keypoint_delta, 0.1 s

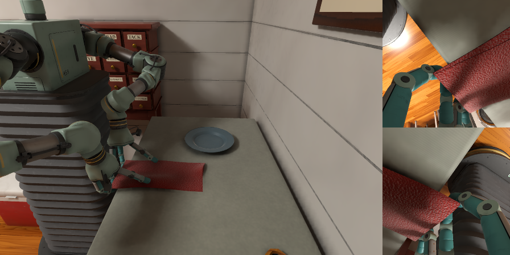R -251 512 553, 12 95 28, -99 10 5, 77, tips 0 -117 123, 10 6 147, -10 6 147. L -243 510 643, 9 95 -31, 99 -10 -3, 78, tips 0 118 122, 10 -6 147, -10 -6 147. Camera 500, 0 47 88, 100 -1 0

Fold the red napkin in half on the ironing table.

R516485500493503499502499498t500498499i500500500m500500500 L514484500492500497501498498t500500500i501500500m500500500
